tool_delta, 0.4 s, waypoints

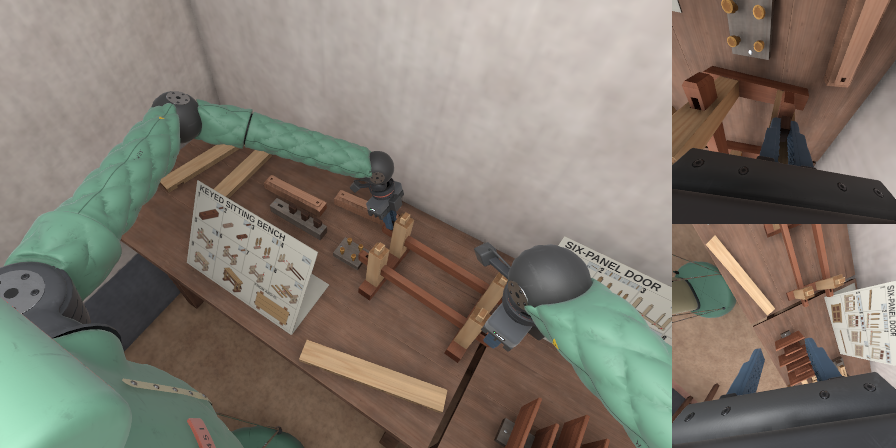R 268 662 239, 9 99 10, 70 -14 70, 58. L 155 1032 686, 26 95 -20, 61 -1 79, 12. Base. Camera 1193, -1 83 55, 100 1 0

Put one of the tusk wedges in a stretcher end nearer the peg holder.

R500500499500501500500 L503499509501500501488 B500500500
